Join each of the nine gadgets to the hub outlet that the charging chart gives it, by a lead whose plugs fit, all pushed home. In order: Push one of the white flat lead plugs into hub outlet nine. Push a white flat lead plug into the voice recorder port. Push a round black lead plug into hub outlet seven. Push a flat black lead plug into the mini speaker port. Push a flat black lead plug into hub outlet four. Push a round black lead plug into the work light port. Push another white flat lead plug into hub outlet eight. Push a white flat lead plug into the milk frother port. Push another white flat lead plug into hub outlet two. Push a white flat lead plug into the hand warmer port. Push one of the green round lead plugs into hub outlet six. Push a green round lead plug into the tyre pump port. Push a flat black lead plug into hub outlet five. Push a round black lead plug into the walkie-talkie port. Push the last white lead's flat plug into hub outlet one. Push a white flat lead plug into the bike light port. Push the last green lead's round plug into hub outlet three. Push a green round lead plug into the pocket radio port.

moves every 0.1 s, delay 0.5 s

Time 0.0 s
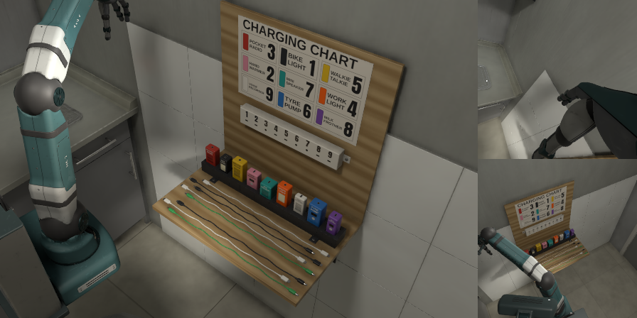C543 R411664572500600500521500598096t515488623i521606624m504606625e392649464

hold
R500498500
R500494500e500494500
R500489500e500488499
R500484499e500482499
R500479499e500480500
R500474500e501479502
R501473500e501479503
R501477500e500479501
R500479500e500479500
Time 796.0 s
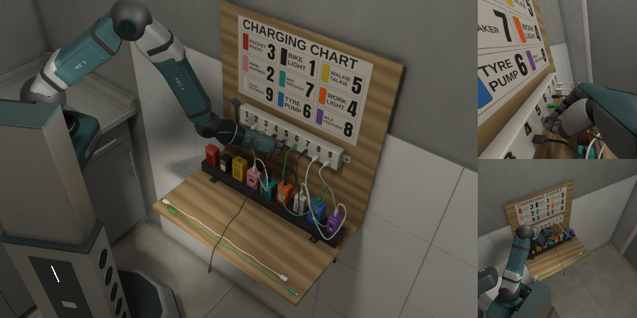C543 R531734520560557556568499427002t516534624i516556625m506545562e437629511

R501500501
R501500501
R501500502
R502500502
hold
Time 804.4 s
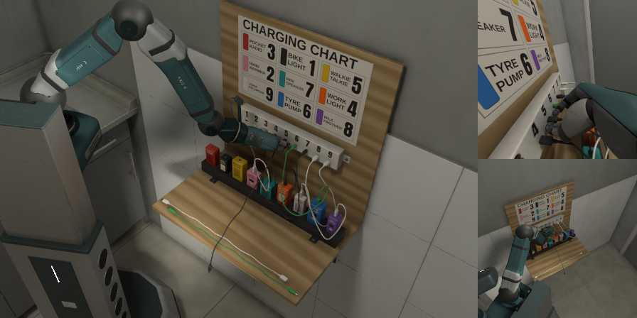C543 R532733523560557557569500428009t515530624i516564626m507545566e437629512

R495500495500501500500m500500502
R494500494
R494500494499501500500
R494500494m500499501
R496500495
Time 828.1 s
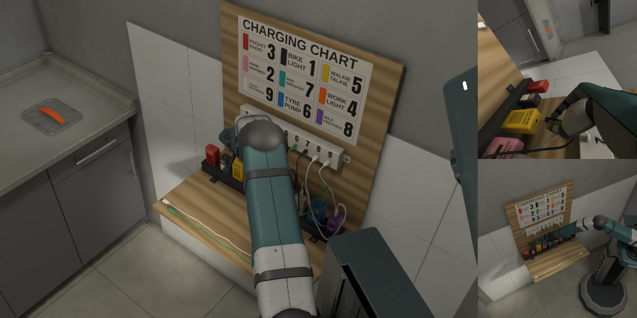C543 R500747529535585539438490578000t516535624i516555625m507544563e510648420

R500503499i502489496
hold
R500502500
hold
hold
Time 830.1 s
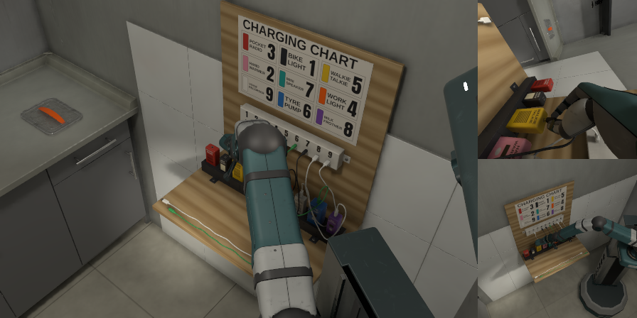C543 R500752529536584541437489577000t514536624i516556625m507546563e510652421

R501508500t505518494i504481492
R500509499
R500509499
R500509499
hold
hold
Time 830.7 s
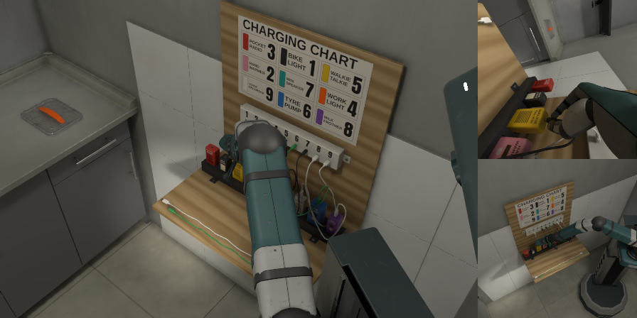C543 R500753529536584541437489577000t513536623i516556625m507546563e510652421

hold
R501509499t507517493
R501510499
R501511499
hold
R500507500
hold
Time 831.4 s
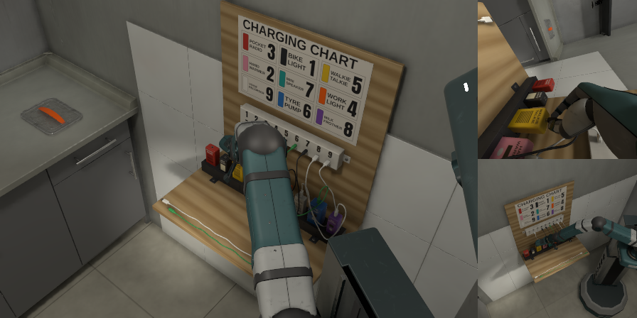C543 R500753529536584542437488577000t513537623i516556625m507546562e510652421

hold
hold
R501504501
R502503502
R502502503
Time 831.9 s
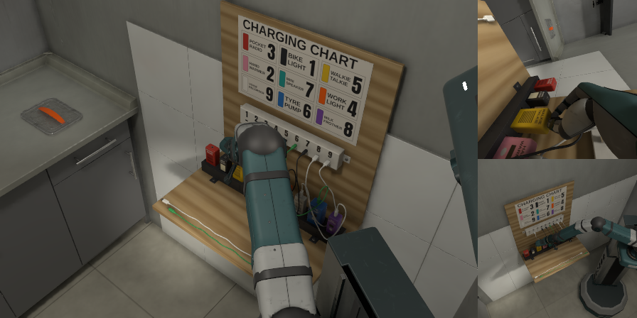C543 R500755529536584541437489577000t515537623i516556625m507546562e510653422

R501501504
hold
hold
hold
Rt502509497i501490496
Rt500499500i500499500
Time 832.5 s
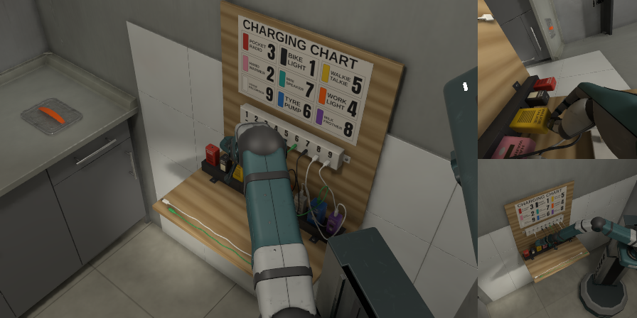C543 R501755530536584541437489577000t516537623i516555625m507546562e510654422

Rt500498500i500502500
Rt501497500i500504500
Rt501497500i500504500
hold
hold
hold
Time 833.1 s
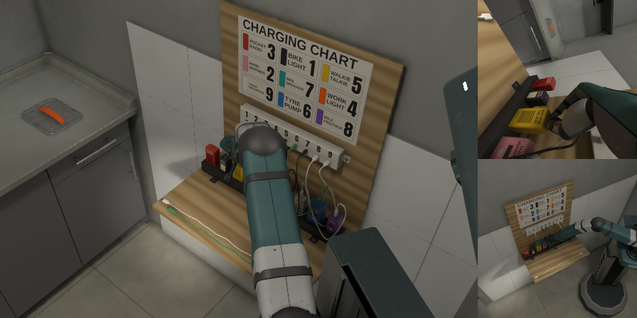C543 R501755530536584541437489577002t515535623i516556625m507545562e510654422

hold
Rt501497501
R500499500
R500495500
R500491499
R500489498t500501500i499502500m500499504
R500488499m500500505
R500489499t499500500i499502500m500499504
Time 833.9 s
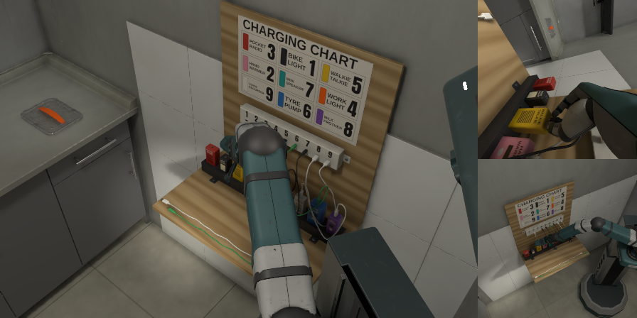C543 R501755530536584541437489577005t515533623i516560625m507545562e510654422

R500492499m500498505
Rm499498505
R500499500m499500503
Rt500500501m500500502
Rm500500502
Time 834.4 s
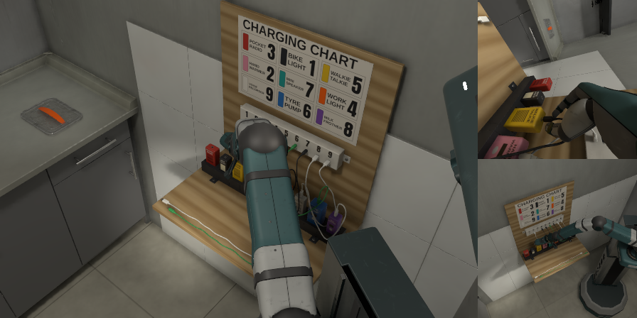C543 R501751530536584541437489577008t516531624i515562625m507545566e510651421

Rm500500502
Rm500500502
Rm500501502
hold
R499500500t500506500i501495500
R499500499
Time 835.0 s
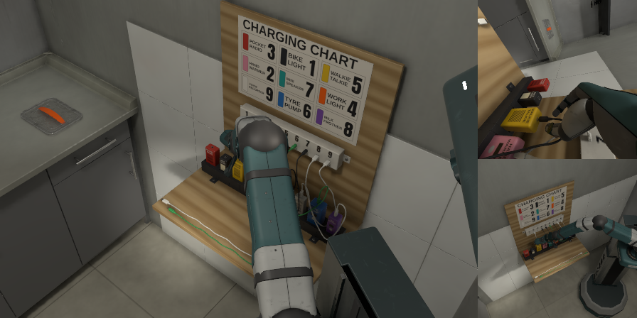C543 R501748529536584541437489577008t515531625i515563626m506543572e510649420

R499500499t500506500i501494500
Rt500505499i500495499
Rt501513496i502488496m500500497
Rt500501500i500499500m499500500
R500500500t500498500m500500501
R500501500t499498500i499502501
R500502500
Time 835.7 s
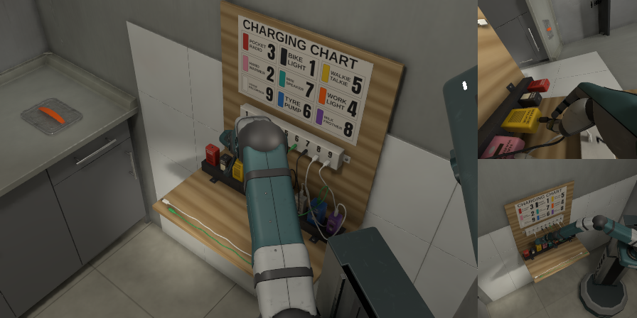C543 R500748529536584541437489577000t515537625i516557626m506544574e510649420

R500502500
R500502500i500499500
hold
R500500500
Rt501500500
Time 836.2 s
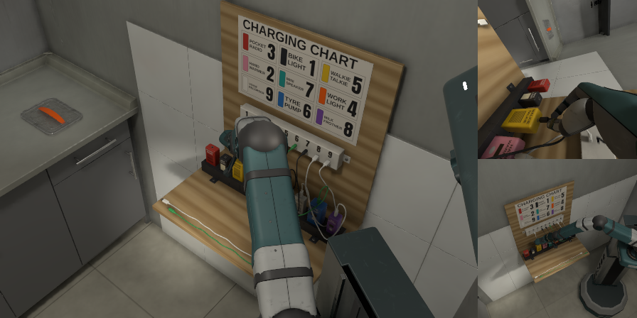C543 R500749529536584541437489577000t515538624i516556626m506544575e510649420

hold
R500501500t501499500i501494499
R500502499
R500503499t501500500i500497499
R500504499t501508498i501493497m500500499
R500505499t501508498m500500497
hold
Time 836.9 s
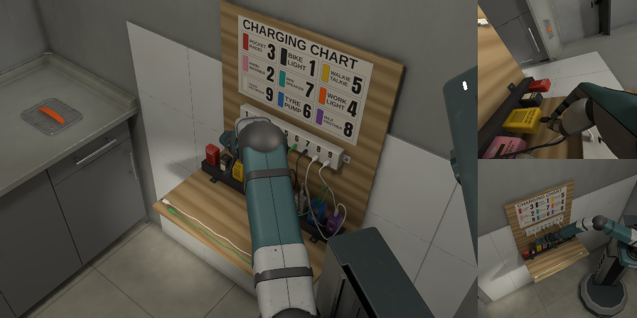C543 R500749529536584541437489577000t515537624i516556626m506544575e510650420

Rm500500497
Rm500500497
Rt501507498i501492497m500500497
Rt502509498i502491497m500500497
Rt502509497i502490496
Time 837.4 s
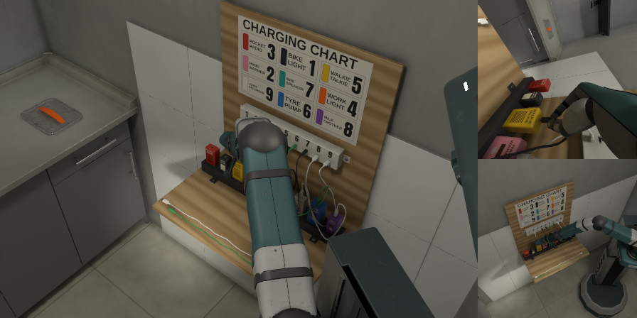C543 R500750529536584541437489577000t515538624i516553625m506544573e510650420

Rt502510497i502489496m500500498
R500506500t502511496i502487495m500500498
R500507500
R500508499t502512496i502487495m500500498
Rt502513495i503486494m500501498
hold
Rt502513495i502485494m500501498
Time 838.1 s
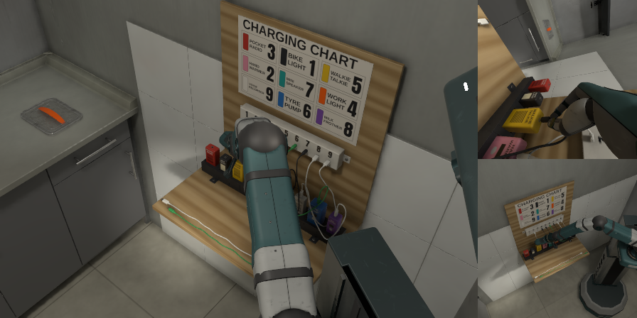C543 R500750529536584541437489577000t515540624i517552625m507544567e510650420

hold
hold
Rt503514495
Ri503485493
hold
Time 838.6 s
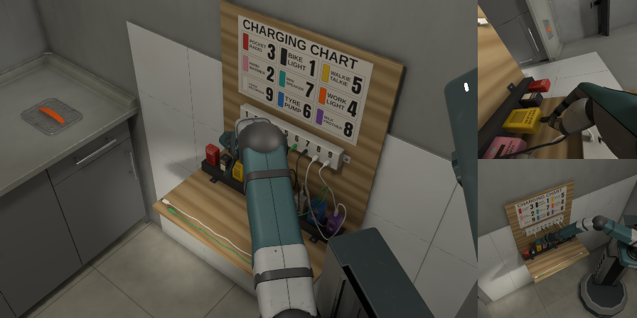C543 R500750529536584542437488577000t516541623i519551625m507545564e510650420

R501506499
R501507499
hold
R501507500
hold
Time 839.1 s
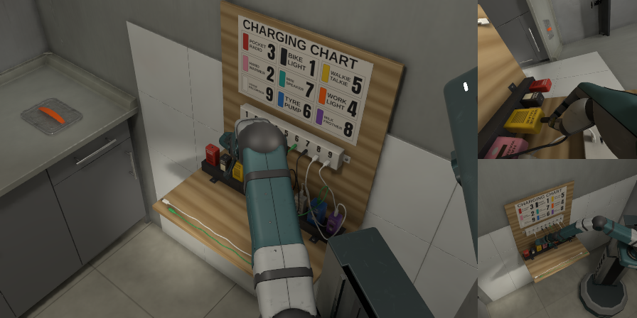C543 R500750529536584541437489577000t514541623i517551625m507545563e510650421

hold
hold
R500505499t502511496i502487495
R500504500t502501499i501499499m500500502
R500501500t501489501i499512501m500499506
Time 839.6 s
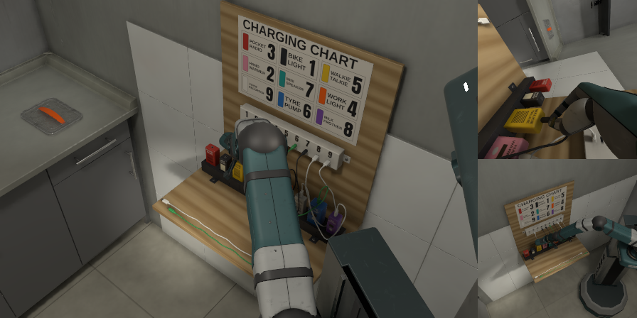C543 R500751529536584541437488577000t514541623i517551625m507545563e510651421

R500499500t501486501i498516501m500499506
R499497500t501485501i498517500
R499495499t501492501i499509500m500500502
R498493497t501497500i500503500m500500502
R496490495500500501500m500500502
R494486492t500501500i500499500m500500502
R492484488500500502500m500500502
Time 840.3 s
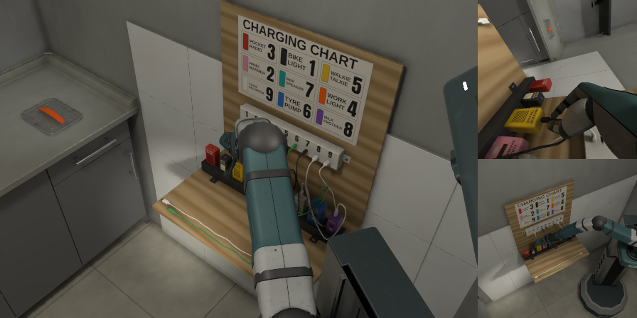C543 R500751529536584541437489577004t515533624i516560625m507544568e510650421

R488488475498501504500
R483494463497502507500m500500502
R480501453496504509500
R480508447495505511500
R480511445494505511500
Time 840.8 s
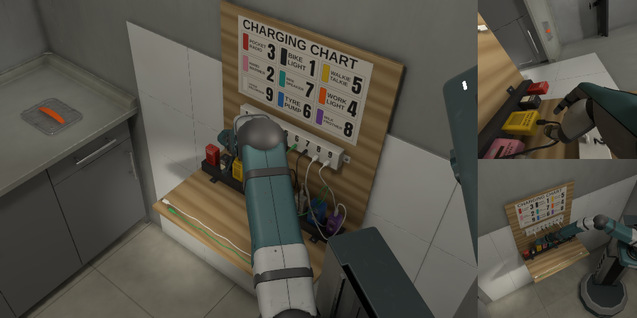C543 R498746527535584541437488577016t516526624i515568625m507544571e509646418

R479512445493505511500
R478512445493504510500
R478512444493504510500
R478512444493504510500
R479511446493504510500
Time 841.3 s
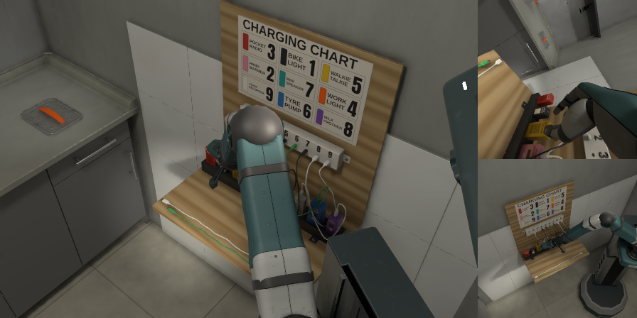C543 R489744507525590535443484581015t515526625i515568625m507544574e506633410

R483509456495503508500
R487507468496502505500
R492504483497501503500
R496502494
hold
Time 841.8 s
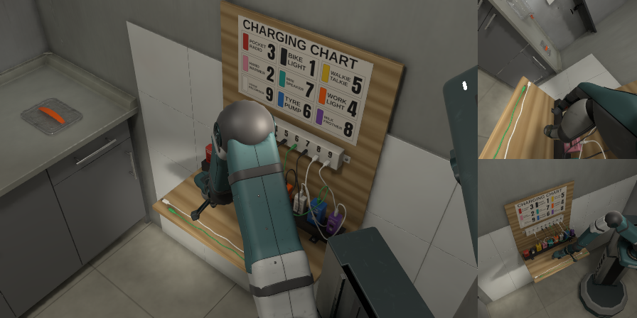C543 R478750477509597523453484587015t515526625i515568625m507544574e501625403

hold
hold
B503500496
B509500488
B516500478
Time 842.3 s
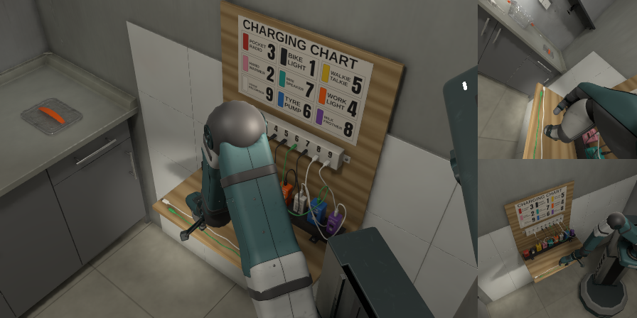C543 R472753462501599517457485589015t515526625i515568625m507544574e498623400

R499500500 B522499470
B528499462
B534499455
R500500500 B539498447
B544497439
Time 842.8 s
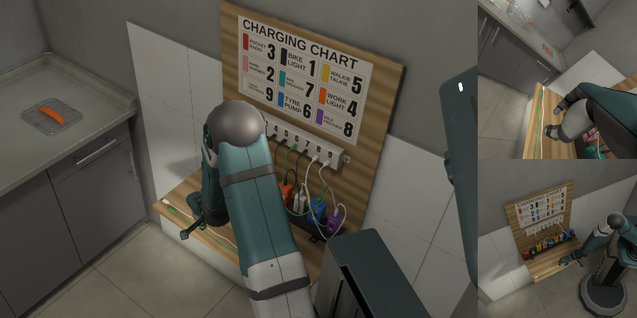C543 R472753463501599517459485590015t515526625i515568625m507544574e497623400

B549497434
B552497431
R500500501 B555496426
B558496421
B560495420
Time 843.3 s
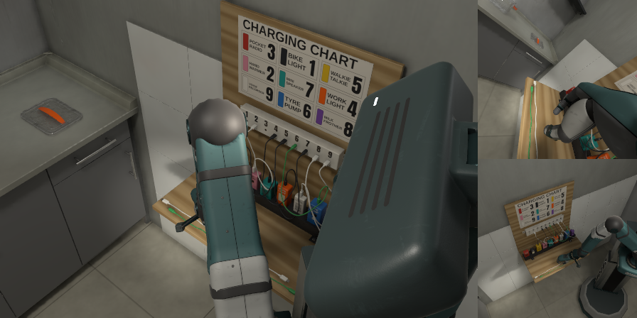C543 R476753468504599517475485596015t515526625i515568625m507544574e490623401

B562495418
B562495418
B562495418
B561495419
B560495421
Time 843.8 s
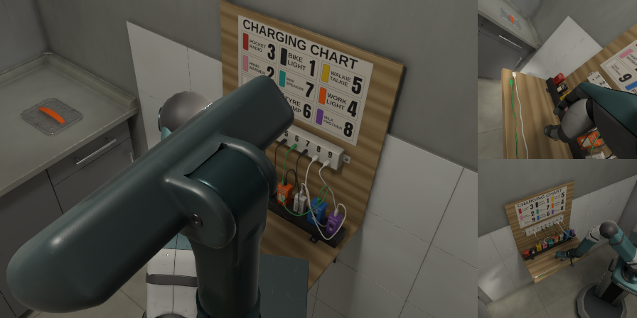C543 R482753475509599515502485599015t515526625i515568625m507544574e479623407

B557496424
B554496428
B551496432
B547497438
B543497445
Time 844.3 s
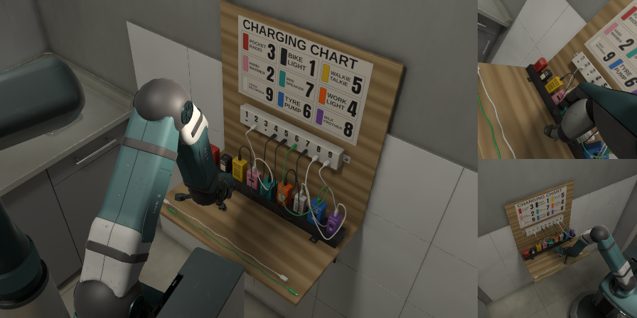C543 R491753481513599511532485594015t515526625i515568625m507544574e467623417

B537498450
R500500499 B531498458
R500500499 B526498466
R500500500 B520499475
B513499484
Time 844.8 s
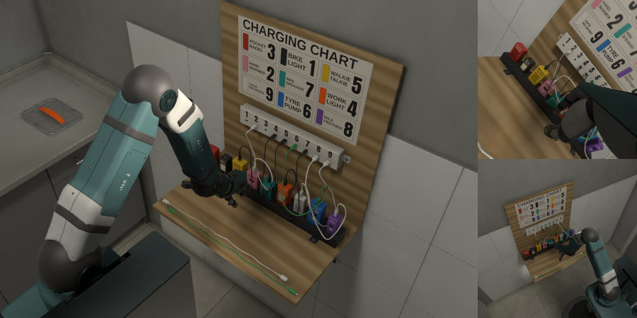C543 R500753483515599508555485583015t515526625i515568625m507544574e460623428

R500500500 B506499491
hold
hold
R491503503501500501500t500506500i500495500 B500500500
R480507508501499503500
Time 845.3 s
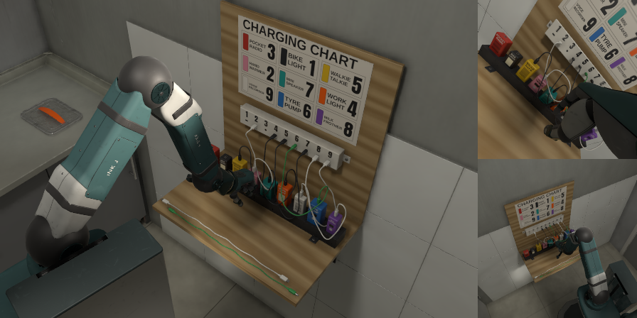C543 R504754484516599505565485575015t515526625i515568625m507544574e457623435

R469511512502498505500t500505500i500495500
R461514515502498507500t499505500i500495500
R457515517503498508500t499505500i500495500
R456516518503498508500t500505500i501494500
R455516518502497507500t500503499i500497499
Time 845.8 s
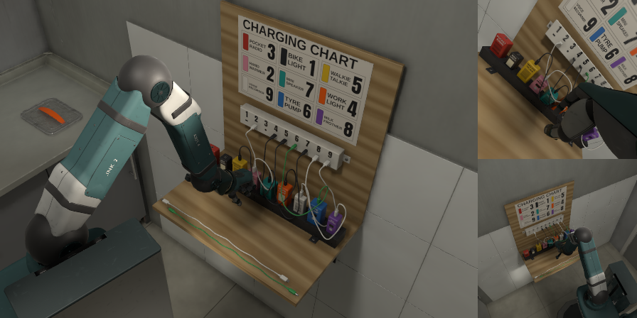C543 R501754485515599506565485574011t515529625i515566626m507544574e456624436

R454516518502497507500t501508497i501492497m500499499
R455515518501497508500t500503499i500497499m499500500
R455515518501497508500t501508498i501492498m500500498
R455515518501497507500t501512496i502488496m500500497
R456515518501497507500t501513495i502487495m500500497
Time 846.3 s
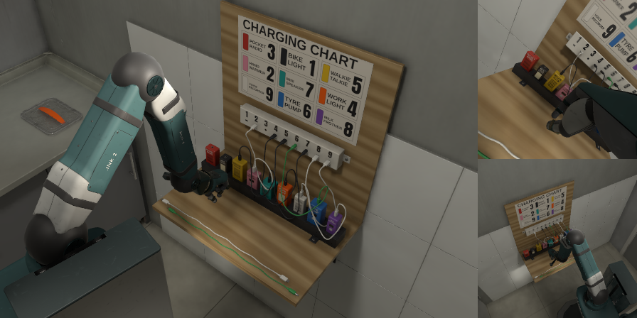C543 R481762493502599511564490576000t515536625i516558626m507544574e451627445

R464512515500498506500t499496501i499504501m500500503
R473509511500498505500m500499503
R484505505t500496501m500500502
R494501502i500502501m500500501
hold
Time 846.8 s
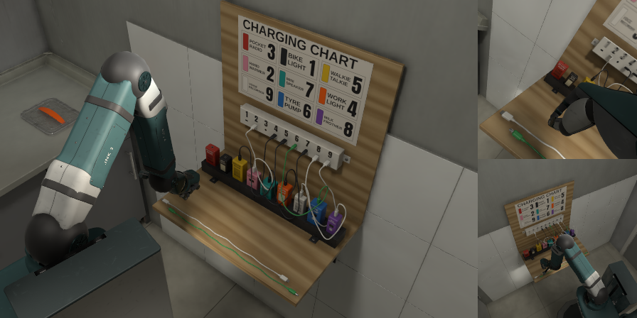C543 R457770502489599512561497579000t515542623i517552624m506544571e443632456

Ri500499500
R499501500i500499500
R498507500501501501500
R497513500501502502500
R496519499502503502500
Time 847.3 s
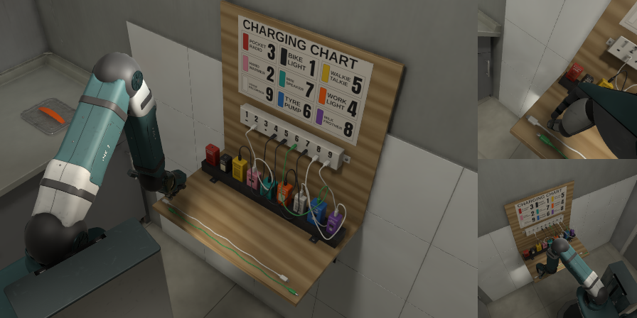C543 R448773506483598512559500581000t515538624i516556626m506543574e437636460

R496522500502503502500
R493517503502501502500
R489509508502501503500
R486504510502501503500
R485501511503501504500
R485500512503501504500
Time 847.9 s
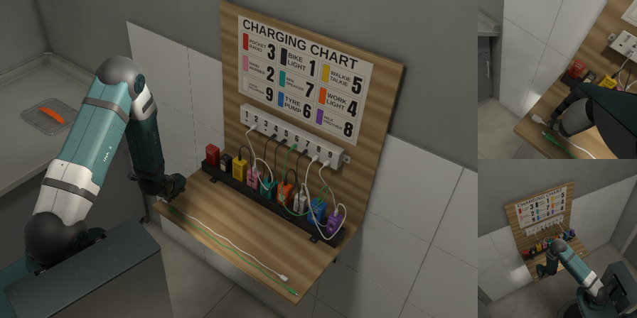C543 R446778506481597514561500579000t515538624i516556626m506543574e437641463

R484501512503501504500
R485502512503501503500
R485503511503500503500
R488505510502500503500
R492505507
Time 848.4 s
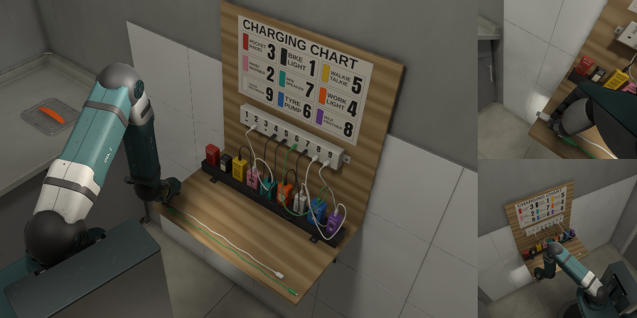C543 R440783510477595518563501578000t515538624i516556626m506543574e435646468

R495503503501500501500
hold
hold
hold
hold
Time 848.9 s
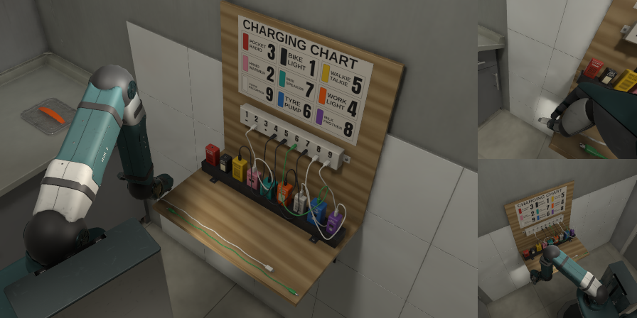C543 R433784517471593523564501577000t515538624i516556626m506543574e430649470

Rt500490501i499510500
hold
Rt500492500
hold
hold
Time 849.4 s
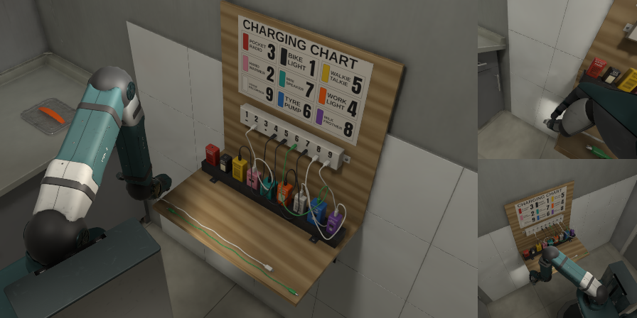C543 R432785517470593524564501577000t515538624i516556626m506543574e429650471

hold
hold
hold
hold
hold
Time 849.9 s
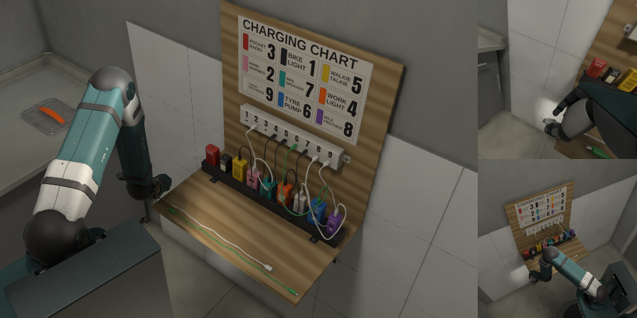C543 R432785517470593524564501577011t515528624i515565626m506543574e429650471

hold
R498491502
R496483504500500501500
R495479504
R495481504500500501500
R496488503
R498496501
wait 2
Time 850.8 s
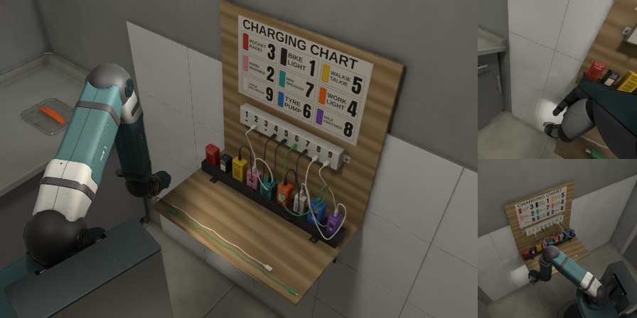C543 R431782518470592524564501577012t515528624i515565626m506543574e428647470

B496500500
B483500500
B468500499
B457500497
B455500497
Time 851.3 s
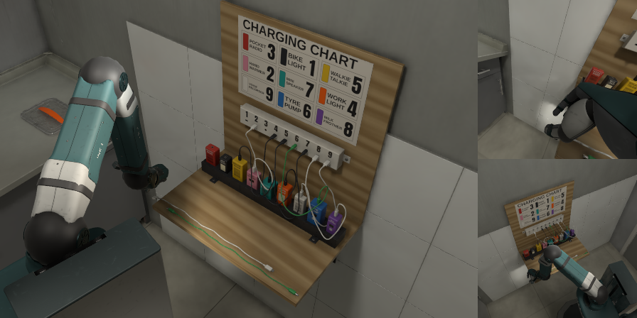C543 R430776519469592524564501577012t515528624i515565626m506543574e427642467

B462500498
B478500498
hold
hold
hold
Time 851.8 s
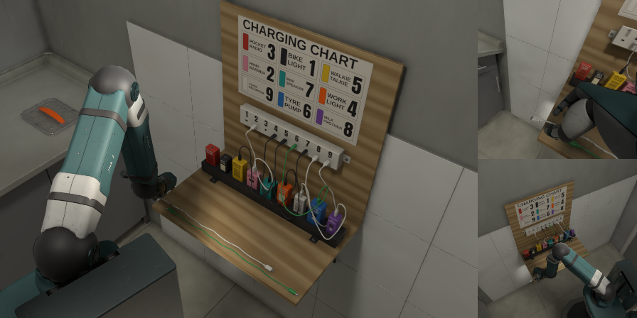C543 R439776508469592524564501577012t515528624i515565626m506543574e434642458

hold
hold
hold
hold
hold
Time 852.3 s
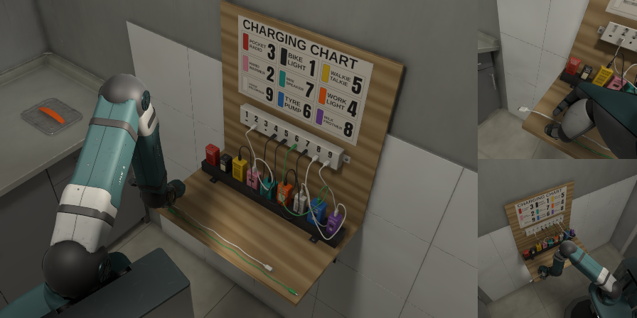C543 R444777502469592524564501577012t515528624i515565626m506543574e441642450

hold
R489502514502499501500
R478504528503498503500
R475507533503497503500
R478510528503498503500
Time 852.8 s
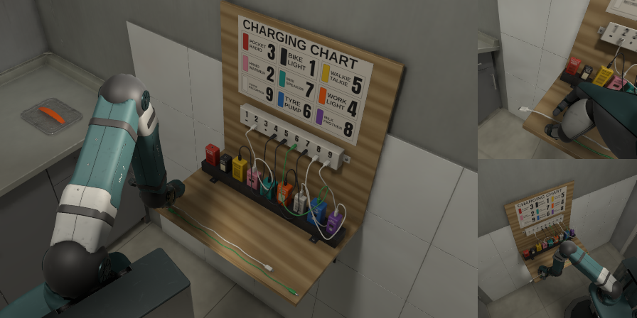C543 R444776502469592524564501577012t515528624i515565626m506543574e441642450

R486515517
R494518507
R498512501
hold
R500500500
